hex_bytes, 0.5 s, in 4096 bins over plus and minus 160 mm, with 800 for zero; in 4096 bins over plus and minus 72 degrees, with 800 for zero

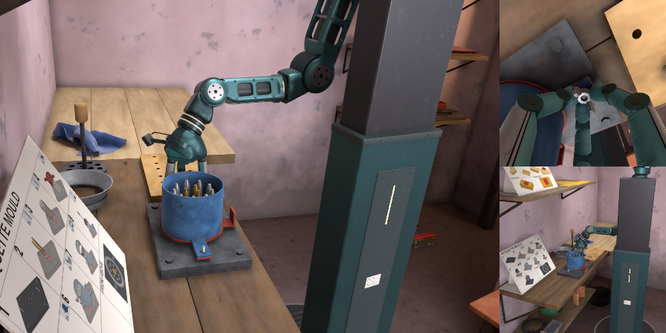R -116 482 954, 0 100 0, 67 0 74, 13, tips 0 -15 153, 16 9 153, -11 6 153. Base. Camera 539, 3 39 92, 100 -8 0

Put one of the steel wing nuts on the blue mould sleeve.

87C7BA7F7800800800A678006E87F38BA86C7FF6DD8A97F0800800800
